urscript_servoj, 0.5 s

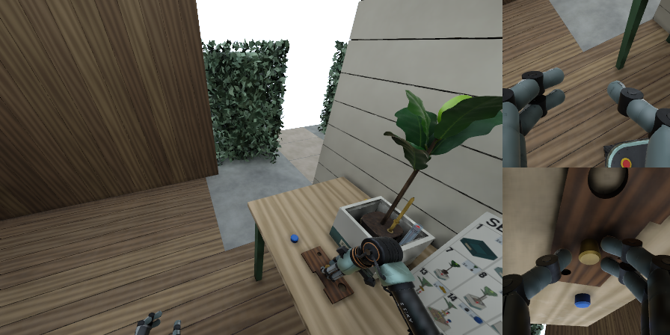R joints 0 26 108 -141 88 57, 471 -286 829, 27 26 -93, -68 73 0, 28, tips 0 -23 145, 12 22 146, -12 22 147. L joints -57 10 137 1 -29 88, 307 243 844, 78 -6 -63, -17 -98 -11, 42, tips 0 30 146, 12 -29 147, -12 -29 146. Torso joints 723. Base. Head 0 35. Camera 139 0 1504, 82 0 -57, 0 -100 0
servoj([-0.0082, 0.4490, 1.8931, -2.4572, 1.5317, 0.9919]) # right
rq_move(199) # right
set_thumb([0.000, -0.023, 0.145]) # right
set_index([0.012, 0.022, 0.146]) # right
set_middle([-0.012, 0.022, 0.147]) # right
servoj([-0.9923, 0.1827, 2.3927, 0.0127, -0.5046, 1.5424]) # left
rq_move(171) # left
set_thumb([0.000, 0.030, 0.146]) # left
set_index([0.012, -0.029, 0.147]) # left
set_middle([-0.012, -0.029, 0.146]) # left
set_torso([0.723])
set_base([0.000, 0.000, 0.0000])
set_head([0.0017, 0.6078])

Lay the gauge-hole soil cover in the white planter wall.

rq_move(255) # right
set_thumb([0.000, -0.014, 0.145]) # right
set_index([0.012, 0.013, 0.146]) # right
set_middle([-0.012, 0.012, 0.146]) # right
servoj([-0.9920, 0.1822, 2.3928, 0.0131, -0.5051, 1.5414]) # left
rq_move(170) # left
set_index([0.012, -0.030, 0.147]) # left
set_base([0.000, 0.000, 0.0002])
